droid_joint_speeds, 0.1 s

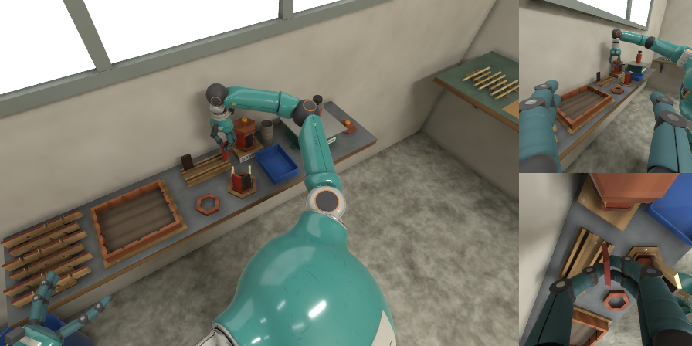R joints 125 77 -77 87 -76 99 25, 567 -294 131, 0 0 -100, -97 -24 0, 1, tips 0 -8 145, 12 10 146, -12 11 146. L joints 34 57 50 109 -48 84 -129, 421 333 250, 34 -94 -7, -94 -34 -4, 126, tips 0 75 145, 12 -74 147, -12 -74 147. Torso joints 328. Base. Camera -31 224 937, 39 -48 -78, -78 -63 0

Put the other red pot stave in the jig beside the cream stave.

[-0.14, 0.46, 0.24, 0.88, 0.11, 0.02, -1.24, 1.00, 0.000, 0.000, 0.000, 0.000, 0.000, 0.000, 0.000, 0.000, 0.000, 0.00, 0.00, 0.00, 0.01, 0.00, 0.00, 0.00, 0.00, 0.000, 0.000, 0.000, 0.000, 0.000, 0.000, 0.000, 0.000, 0.000, 0.000, 0.000, 0.000, 0.00]
